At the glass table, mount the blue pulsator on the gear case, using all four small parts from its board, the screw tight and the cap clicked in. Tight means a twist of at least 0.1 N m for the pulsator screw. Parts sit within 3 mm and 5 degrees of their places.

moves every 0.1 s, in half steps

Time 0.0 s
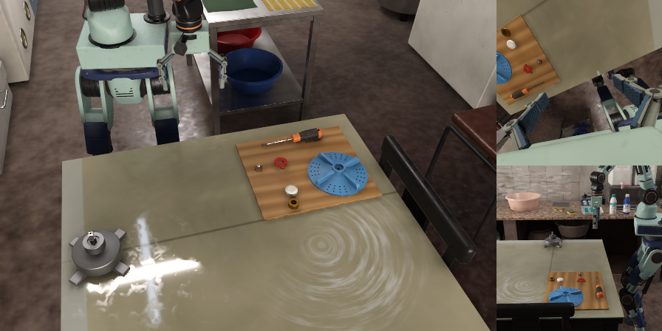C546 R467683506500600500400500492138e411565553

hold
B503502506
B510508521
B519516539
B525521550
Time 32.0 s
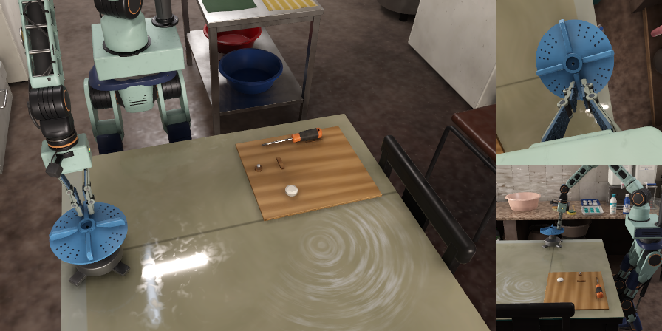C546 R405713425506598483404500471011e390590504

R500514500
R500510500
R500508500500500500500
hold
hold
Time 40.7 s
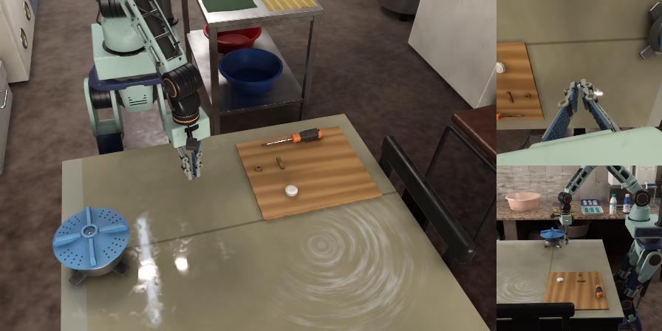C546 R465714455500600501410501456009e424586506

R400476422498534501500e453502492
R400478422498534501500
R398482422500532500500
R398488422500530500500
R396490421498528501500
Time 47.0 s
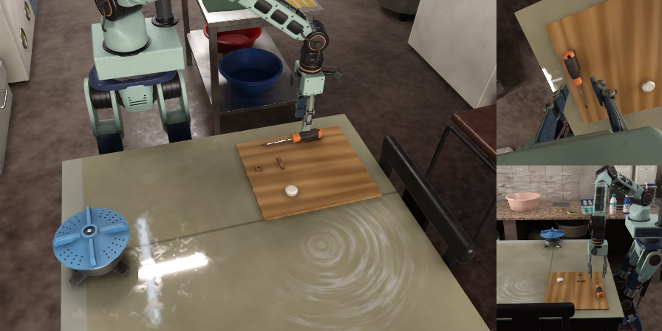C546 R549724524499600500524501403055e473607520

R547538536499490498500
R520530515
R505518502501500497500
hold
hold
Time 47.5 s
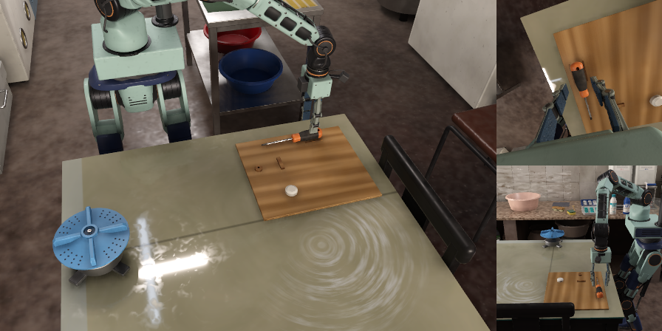C546 R554730527500600500527500404055e479614522

hold
hold
R501512497
R504528498
R504542498
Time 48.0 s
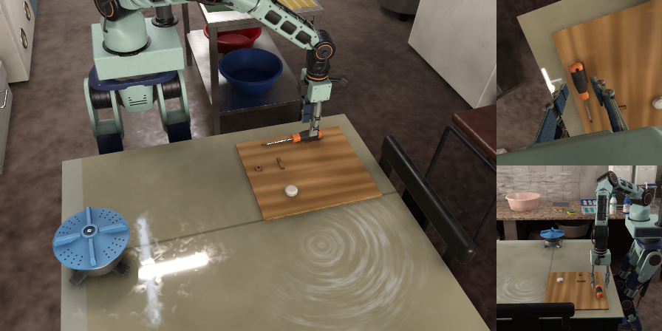C546 R554734527500600501527501404055e480616522

R502546499
R499536498
R502524499499502498500
R500510500
hold
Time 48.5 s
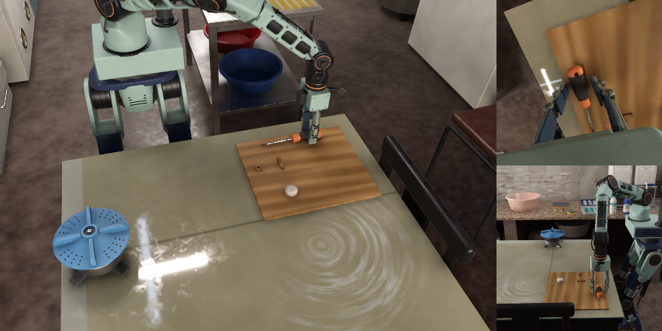C546 R554741527500600500526500403055e482621522

hold
R502500499
hold
R500500500500500500460
R500500500500500500460
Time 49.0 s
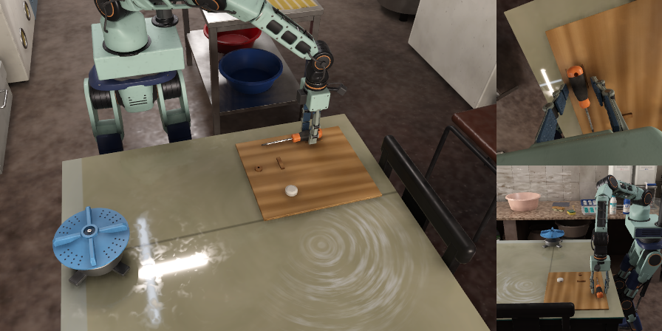C546 R554741527500600500526500403055e482621522

R500500500500500500460
R500500500500500500460
R500500500500500500465
R500500500
hold
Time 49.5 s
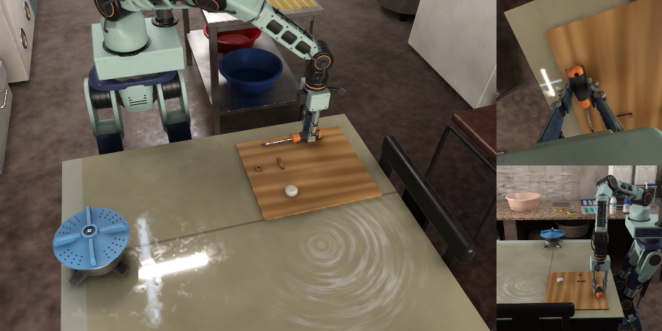C546 R554741527500600500526500403032e482621522

hold
R500484500
R498464496502500499500
R490436482510502489500e450456461
R479416463518502477500e410438430
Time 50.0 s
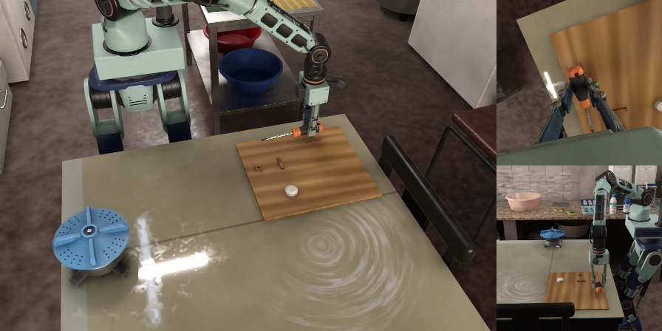C546 R553731525506600505525503403032e477615519

R466408443526504465500e375432413
R455414432529506457500e349448405
R444420426530506450500e329464409
R436424423529506446500e319484420
R429432424524508446500e311512428
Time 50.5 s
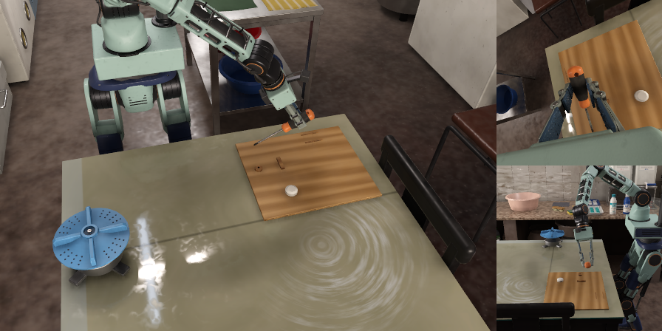C546 R539709506549584526524515404032e437602497

R425440428520508445500e305546435
R417450431516508443500e292584445
R407456432515510439500e279624464
R397464434511512436500e278662492
R389476437506516434500e284690531
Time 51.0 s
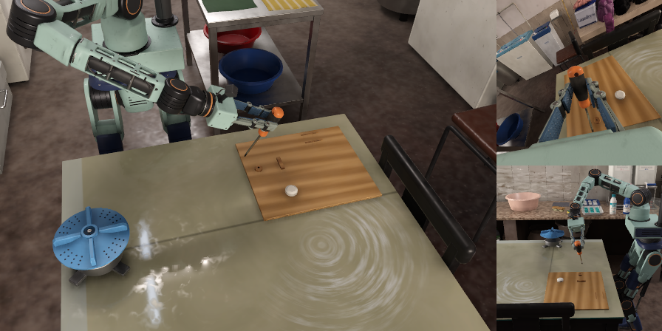C546 R517698490583548528524515404032e382626486

R383492442503518431500
R380510450500520430500e350706596
R386528460495520434500e403680608
R407546471493518444500e445664603
R429554483495514459500e481620572
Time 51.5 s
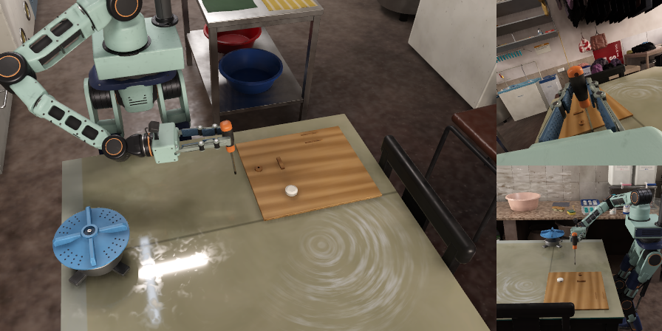C546 R486704478599489510510501401032e346677511

R464548494499508478500e502552525
R488534499499502494500e508512499
R500518500e508500492
R500506500500500500500e502496495
Re501500497
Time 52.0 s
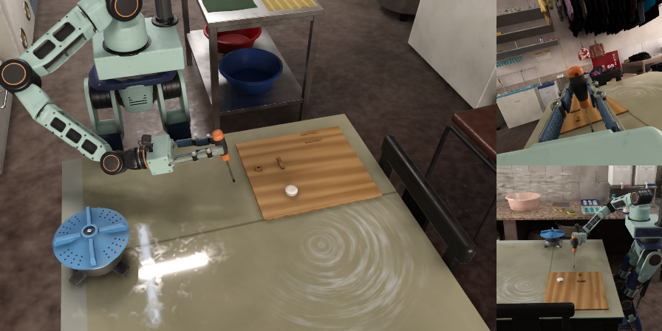C546 R483710477598483508508500400032e347683513

hold
R500502500
R500510500
R493516499501500502500
R473516499501500506500
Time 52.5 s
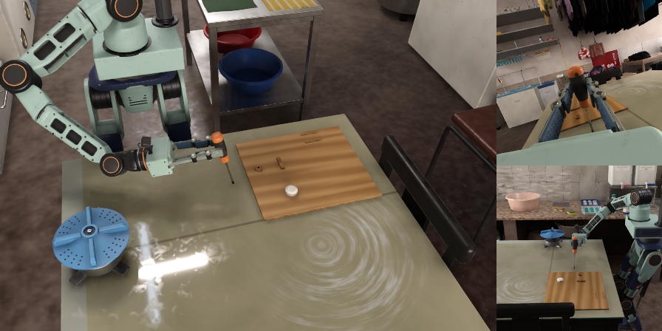C546 R482712477598483508508500400032e347684514

R457512497497500514500
R457516497497500528500
R465520496498500540500
R472520495496500545500
R479510496496498541500
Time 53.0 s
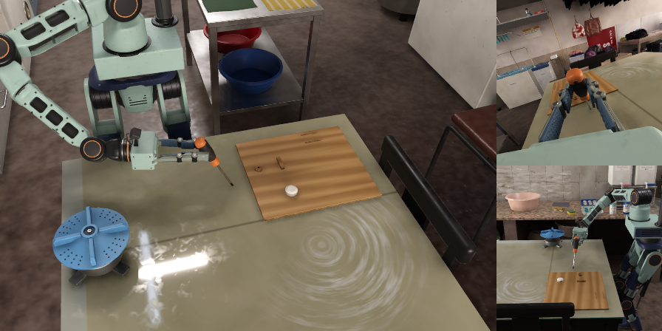C546 R472715477599511508508500400032e340665513

R484506498497500538500
R488506499498500540500
R492504501498500540500
R494502501498500540500
R496502500497498538500
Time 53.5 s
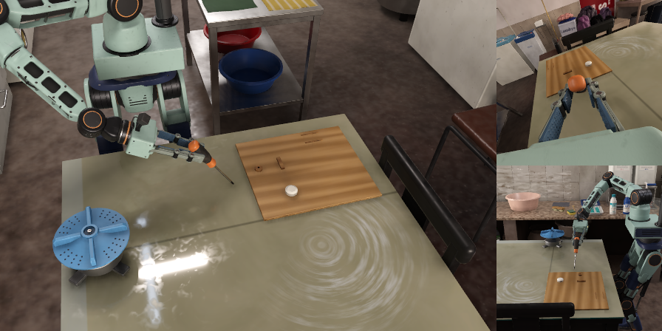C546 R469715476589544507508500400031e345635508

R497502499495498539500
R500502500497500538500
R501500502497500538500
R503500503498498536500
R503500503498500531500
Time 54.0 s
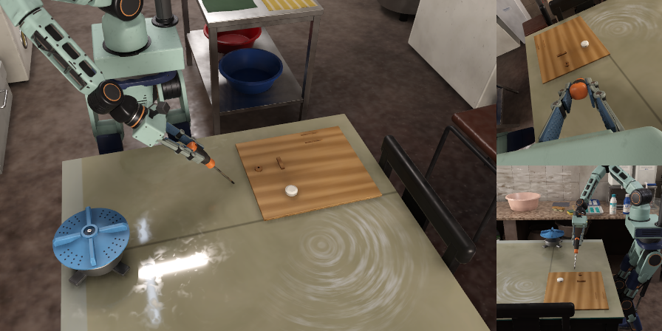C546 R469715476571571506508500400031e365605505

R503500501499500522500
R502500499499500513500
hold
hold
hold
hold
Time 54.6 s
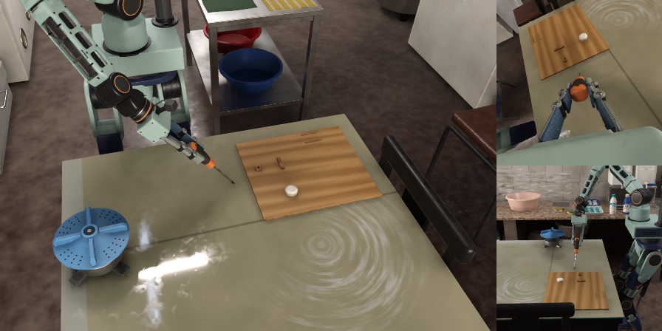C546 R469715476565576505508500400031e375596505

hold
R500484500499500503500
R497464499499498503500
R482440488493496505500e519442544
R464418472489494509500e526424565
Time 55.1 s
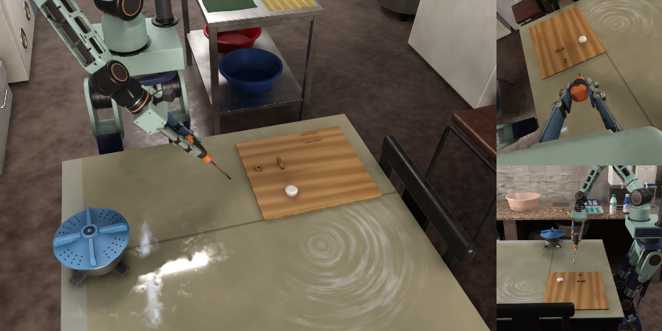C546 R466705474562579504510497400031e378589511

R447410458483488516500
R433410446479484522500
R428412435479480527500
R429416433481478530500
R429420424482474534500
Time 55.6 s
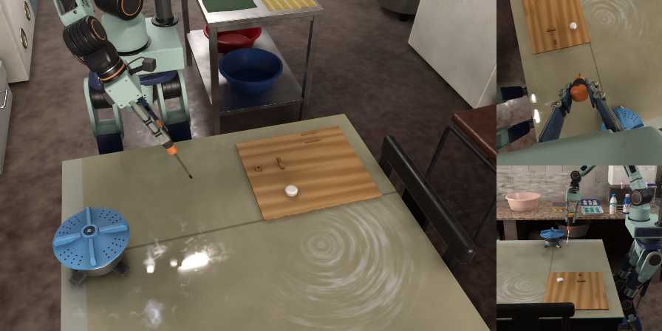C546 R448681458541591497529484406031e388572528

R429428418486472537500
R426444410491472534500
R422458403495472533500
R416478399499474529500
R413492401502476525500
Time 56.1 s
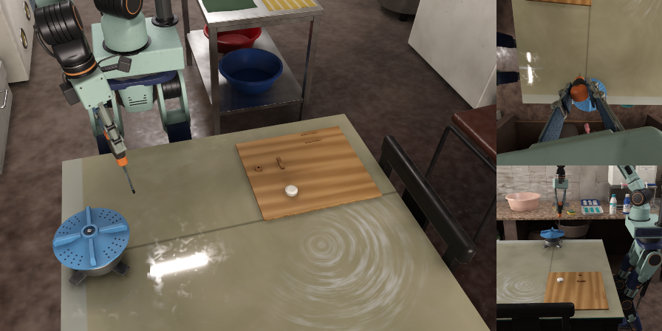C546 R430669436516599499554491416031e393577518

R414508409504480518500
R424518422504486514500
R446526447501492508500
R471528473
R487518490
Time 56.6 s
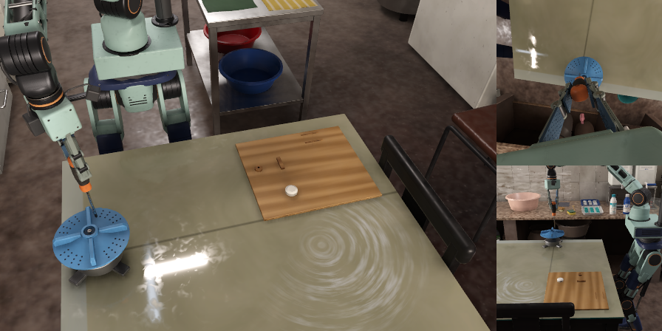C546 R413674419505600504564499423031e392592502

hold
hold
hold
hold
R493502490
R488504477
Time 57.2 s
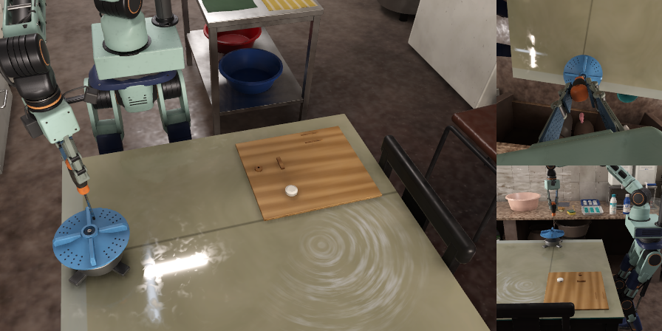C546 R412674418505600503564499423031e392593501

R485506471
R487506475
R492506486
R496508495
R500510500498500501500
